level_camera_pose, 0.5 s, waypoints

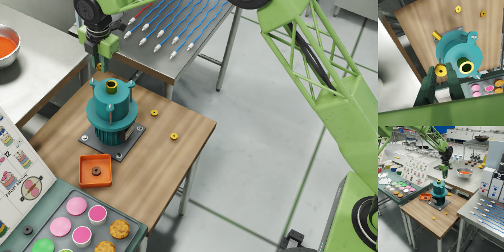R -156 920 918, 0 100 0, 86 0 -52, 23. Base. Camera 1190, 10 78 62, 99 -12 0
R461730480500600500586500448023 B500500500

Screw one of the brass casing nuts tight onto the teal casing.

R455734475500600499597500477000
